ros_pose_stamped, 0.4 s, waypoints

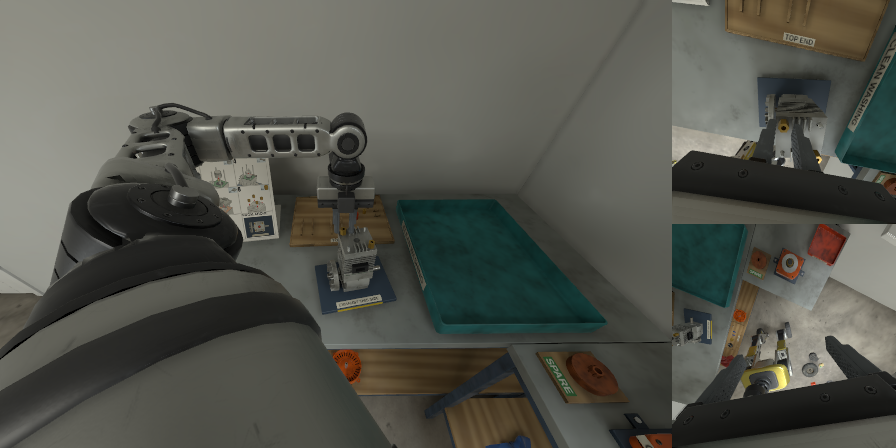R 346 -208 541, 0 0 -100, 0 -100 0, 110. L 334 358 204, 0 0 -100, 80 -60 0, 22. Base. Head 53 42. Camera 90 67 555, 45 59 -67, 80 -60 0
right_pose: {position: {x: 0.3460, y: -0.2083, z: 0.5407}, orientation: {x: -1.000, y: 0.000, z: 0.000, w: 0.000}}
right_gripper: {position: 0.1100}
left_pose: {position: {x: 0.3335, y: 0.3575, z: 0.2045}, orientation: {x: -0.894, y: -0.449, z: 0.001, w: 0.002}}
left_gripper: {position: 0.0221}
base: {forward: 0.0000, left: 0.0000, turn_left: 0.000}
head: {pan: 0.924, tilt: 0.734}

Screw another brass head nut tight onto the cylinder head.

left_pose: {position: {x: 0.3334, y: 0.3574, z: 0.2041}, orientation: {x: -0.665, y: -0.747, z: 0.002, w: 0.002}}
left_gripper: {position: 0.0002}
base: {forward: -0.0001, left: 0.0000, turn_left: 0.000}
